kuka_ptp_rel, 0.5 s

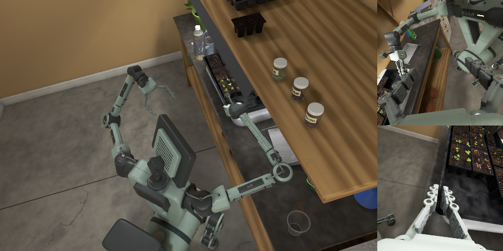R joints 97 46 -81 104 -94 55 16, 651 -52 114, 54 53 -66, 71 -71 1, 11. L joints 74 54 -26 99 -40 103 -55, 412 181 255, -24 -81 -53, -87 42 -25, 116. Torso joints 207. Camera -306 -531 1301, 49 40 -77, 50 -86 -12

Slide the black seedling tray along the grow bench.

R: PTP_REL {A1 0.14, A2 4.09, A3 0.68, A4 6.27, A5 -0.59, A6 0.71, A7 2.66}
R: GRIP(0.5)
